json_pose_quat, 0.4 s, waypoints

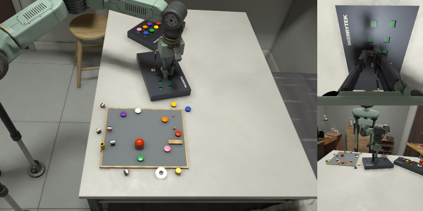R 828 84 53, 0 0 -100, -99 -16 0, 13. Camera 649 -707 789, 13 64 -76, 99 -11 7
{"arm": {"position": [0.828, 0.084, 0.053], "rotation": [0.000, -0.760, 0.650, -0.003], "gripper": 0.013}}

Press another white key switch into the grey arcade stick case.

{"arm": {"position": [0.828, 0.084, 0.036], "rotation": [-0.001, -0.760, 0.650, -0.002], "gripper": 0.007}}
